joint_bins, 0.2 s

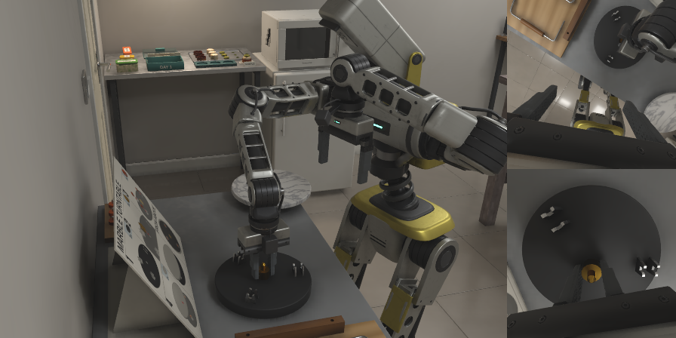R joints 98 1 -118 75 -74 66 -11, 461 30 48, 0 0 -100, -98 19 0, 29. L joints 117 40 -81 114 -60 104 -100, 328 127 322, 0 0 -100, 0 -100 0, 110. Torso joints 435. Base. Camera 1051 854 788, -51 -75 -42, -83 56 0

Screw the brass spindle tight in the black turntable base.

129 127 126 128 130 127 162 0 128 128 128 128 128 128 128 255 128 128 128 128
